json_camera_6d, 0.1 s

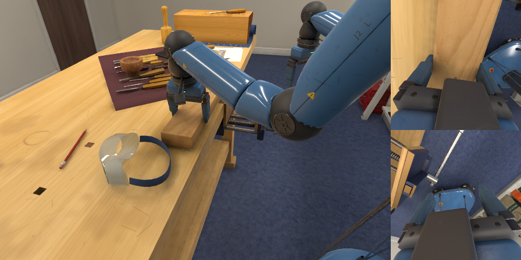R 382 -183 940, 3 83 56, 89 -28 36, 94. L -14 -45 775, 10 69 71, 95 15 -28, 89. Camera 1253, -3 -83 -56
{"right": {"position": [0.382, -0.183, 0.940], "rotation": [-0.454, -0.486, 0.747, 0.890, -0.280, 0.359], "gripper": 0.094}, "left": {"position": [-0.014, -0.045, 0.775], "rotation": [0.296, -0.705, 0.645, 0.950, 0.146, -0.277], "gripper": 0.089}}

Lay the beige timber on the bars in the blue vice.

{"right": {"position": [0.382, -0.183, 0.939], "rotation": [-0.454, -0.487, 0.746, 0.890, -0.279, 0.359], "gripper": 0.094}, "left": {"position": [-0.015, -0.065, 0.763], "rotation": [0.296, -0.712, 0.637, 0.950, 0.147, -0.276], "gripper": 0.079}}
